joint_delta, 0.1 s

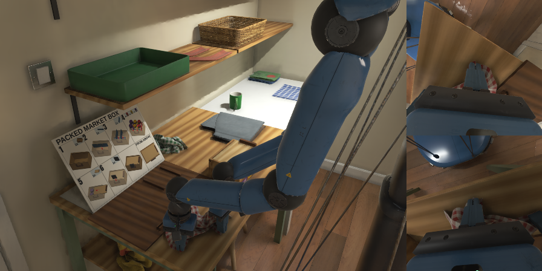R joints -47 13 58 0 -71 53, 357 78 14, 0 0 -100, 11 99 0, 1. L joints 0 4 70 0 -74 -72, 435 213 13, 0 0 -100, 95 30 0, 2. Torso joints 837. Base. Camera 6 806 815, 44 -76 -48, -86 -51 0

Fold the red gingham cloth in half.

R501500499501500499499 L500500500500499501498 B500500500
